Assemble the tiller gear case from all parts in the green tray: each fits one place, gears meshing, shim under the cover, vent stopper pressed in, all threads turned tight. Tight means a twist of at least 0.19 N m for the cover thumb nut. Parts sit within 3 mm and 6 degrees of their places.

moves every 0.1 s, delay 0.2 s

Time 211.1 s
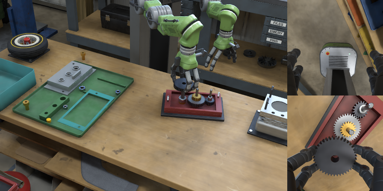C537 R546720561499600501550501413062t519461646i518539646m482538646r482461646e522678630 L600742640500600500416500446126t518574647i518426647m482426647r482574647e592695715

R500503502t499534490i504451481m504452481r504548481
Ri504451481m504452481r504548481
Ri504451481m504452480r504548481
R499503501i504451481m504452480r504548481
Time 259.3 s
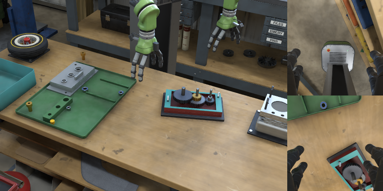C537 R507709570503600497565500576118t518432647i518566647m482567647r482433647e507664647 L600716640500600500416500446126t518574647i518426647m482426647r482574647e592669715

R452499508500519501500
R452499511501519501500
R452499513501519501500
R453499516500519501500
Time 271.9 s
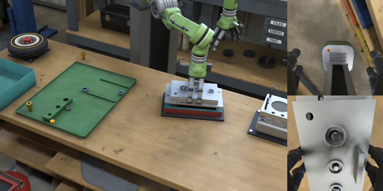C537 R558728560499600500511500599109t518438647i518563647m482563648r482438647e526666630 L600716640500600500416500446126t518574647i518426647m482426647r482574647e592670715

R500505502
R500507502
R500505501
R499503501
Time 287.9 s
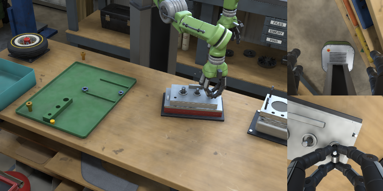C537 R575725554503600501598497519005t518489645i518510645m482505647r482493647e535666621 L600716640500600500416500446126t518574647i518426647m482426647r482574647e592669715

hold
hold
hold
R499499502
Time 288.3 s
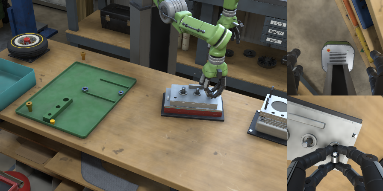C537 R575725555503600501598497519004t518490645i518510645m482505647r482493647e535666622 L600716640500600500416500446126t518574647i518426647m482426647r482574647e592669715

R499500503
hold
R500499502
Rt500499502i500501502m500499500r500503500
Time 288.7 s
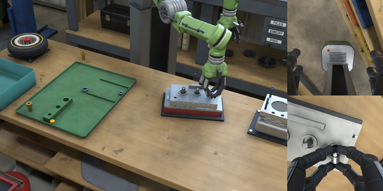C537 R574726555503600501598497519004t518490645i518510645m482505647r482493647e535667622 L600716640500600500416500446126t518574647i518426647m482426647r482574647e592669715

Rt500502502i500498502
Rt500503501m500499499
Rt500505500i500495500
R499500502498500500500t500503499i500496499m500494498r500506498
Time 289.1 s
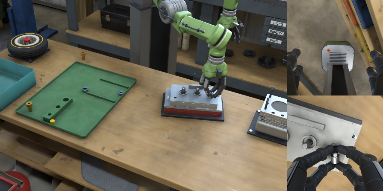C537 R575725555503600501598497519003t518491647i518510647m482506648r482493648e535667622 L600716640500600500416500446126t518574647i518426647m482426647r482574647e592669715

R499500503495500499500t500505497i500492496m500489495r500511495
R499500503495500499500t500503498i500494497m500489496r500509496
R499500502496500499500i500496498m500490497r500508497
R499500502m500493497r500507497
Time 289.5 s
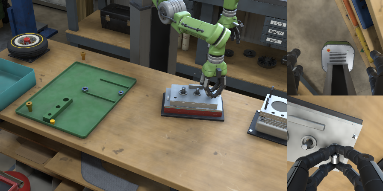C537 R575726556503600497598497519000t518495645i518505646m482506647r482494647e535668624 L600716640500600500416500446126t518574647i518426647m482426647r482574647e592669715

hold
R499501503
hold
R500500502502500501500
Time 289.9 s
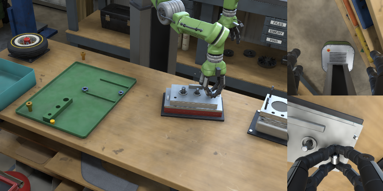C537 R574726556504600494598497519000t518494646i518506646m482506648r482494648e534670626 L600716640500600500416500446126t518574647i518426647m482426647r482574647e592669715

R500501500504500501500m500492496r500508496
R500501499505500501500t500503499i500495498r500509496
R500501499504500501500t500504499i500494498m500491496
Rt500502499i500496498m500493497r500507497
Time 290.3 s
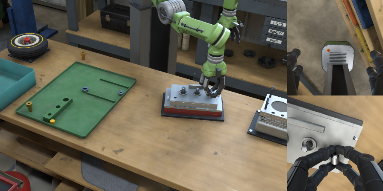C537 R574726556503600498598497519000t518494646i518506646m482506647r482494647e534669625 L600716640500600500416500446126t518574647i518426647m482426647r482574647e592669715

R499501500501500500500t500503499i500495498m500492497r500508497
Ri500494497m500491496r500509496
Rt500504499i500493497m500490496r500510496
Rt500504498m500490495
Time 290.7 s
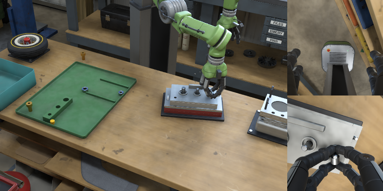C537 R574726556502600502598497519000t519494646i518506646m482506647r482494647e535667622 L600716640500600500416500446126t518574647i518426647m482426647r482574647e592669715

Rt500500499i500497498m500495497r500505497
Rt500492501i500506500m500505499r500494499
R500500501t500487501i500512500m500512499r500488499
Rt500487501i500512501m500512500r500488500
Rt500488502
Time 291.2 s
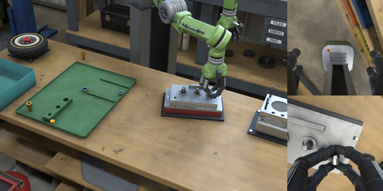C537 R574726556502600502598497519000t519493645i518507646m482507647r482493647e535667622 L600716640500600500416500446126t518574647i518426647m482426647r482574647e592669715

Rt500496500
Rr500498500
Rt500502500
hold
